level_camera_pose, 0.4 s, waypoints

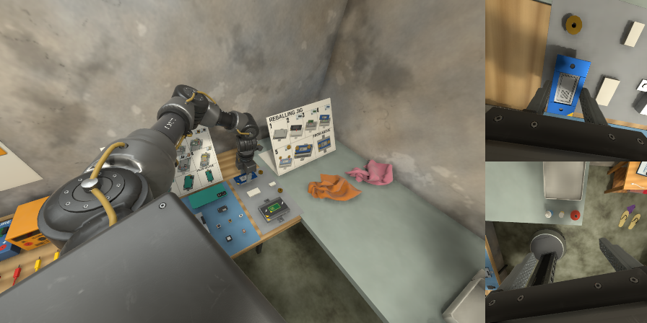R 563 265 -75, 0 100 0, 70 0 -72, 110. L 14 672 592, 0 100 1, 47 1 -88, 49. Base. Head 46 44. Camera 712, 0 70 72, 100 0 0
R641566231500600500570500428110 L504668398500600501547501412049 B500500500 E500500

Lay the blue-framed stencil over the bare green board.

L515662383500600500547500412042
